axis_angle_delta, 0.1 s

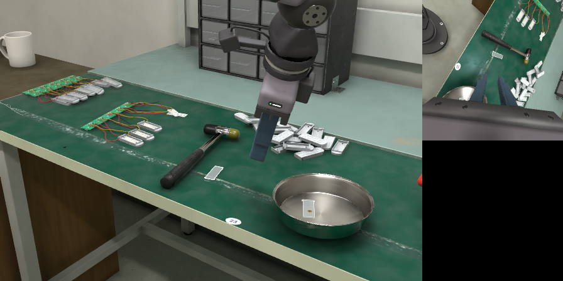R 508 348 92, -7 42 -91, 38 85 36, 31. Camera 320 -373 443, 13 90 -42, 99 -15 0

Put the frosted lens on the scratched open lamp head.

position: -2.3 3.1 -0.5; rotation: -0.16 -0.29 0.94 25.5
